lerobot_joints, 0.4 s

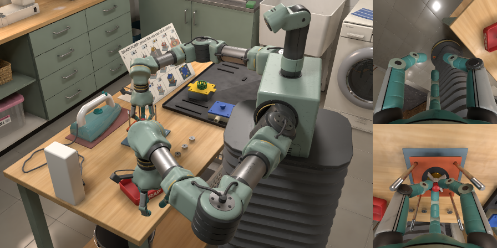R joints 83 26 -90 76 -129 103 -32, 588 -158 96, 2 -1 -100, -64 -77 -1, 13, tips 0 -13 146, 15 8 146, -11 7 146. L joints 118 82 -107 127 -121 119 -28, 337 402 223, 0 0 -100, 84 -54 0, 37, tips 0 27 146, 23 -13 146, -23 -13 146. Torso joints 431. Base. Camera 14 1153 1060, 23 -79 -57, -96 -28 0
{"right_j1.pos": 83.5, "right_j2.pos": 26.2, "right_j3.pos": -89.9, "right_j4.pos": 76.4, "right_j5.pos": -128.8, "right_j6.pos": 103.1, "right_j7.pos": -32.2, "right_grip.pos": 9, "right_thumb_x.pos": 0.0, "right_thumb_y.pos": -13.3, "right_thumb_z.pos": 146.3, "right_index_x.pos": 14.8, "right_index_y.pos": 7.8, "right_index_z.pos": 146.2, "right_middle_x.pos": -11.3, "right_middle_y.pos": 6.8, "right_middle_z.pos": 146.2, "left_j1.pos": 117.7, "left_j2.pos": 81.7, "left_j3.pos": -106.5, "left_j4.pos": 126.7, "left_j5.pos": -120.7, "left_j6.pos": 118.7, "left_j7.pos": -28.1, "left_grip.pos": 26, "left_thumb_x.pos": 0.0, "left_thumb_y.pos": 26.8, "left_thumb_z.pos": 146.2, "left_index_x.pos": 23.0, "left_index_y.pos": -13.1, "left_index_z.pos": 146.3, "left_middle_x.pos": -23.3, "left_middle_y.pos": -13.3, "left_middle_z.pos": 146.5, "t1.pos": 430.7, "forward.pos": 0.0, "left.pos": 0.0, "turn_left.pos": 0.0}

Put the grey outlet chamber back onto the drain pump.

{"right_j1.pos": 85.1, "right_j2.pos": 26.3, "right_j3.pos": -90.0, "right_j4.pos": 75.9, "right_j5.pos": -127.5, "right_j6.pos": 104.6, "right_j7.pos": -33.7, "right_grip.pos": 12, "right_thumb_x.pos": 0.0, "right_thumb_y.pos": -14.5, "right_thumb_z.pos": 146.4, "right_index_x.pos": 13.7, "right_index_y.pos": 8.0, "right_index_z.pos": 146.2, "right_middle_x.pos": -12.6, "right_middle_y.pos": 7.6, "right_middle_z.pos": 146.1, "left_j1.pos": 117.7, "left_j2.pos": 81.8, "left_j3.pos": -106.5, "left_j4.pos": 126.7, "left_j5.pos": -120.7, "left_j6.pos": 118.7, "left_j7.pos": -28.1, "left_grip.pos": 26, "left_thumb_x.pos": 0.0, "left_thumb_y.pos": 26.3, "left_thumb_z.pos": 146.2, "left_index_x.pos": 23.0, "left_index_y.pos": -13.2, "left_index_z.pos": 146.2, "left_middle_x.pos": -23.3, "left_middle_y.pos": -12.7, "left_middle_z.pos": 146.4, "t1.pos": 430.7, "forward.pos": 0.0, "left.pos": -0.1, "turn_left.pos": 0.0}
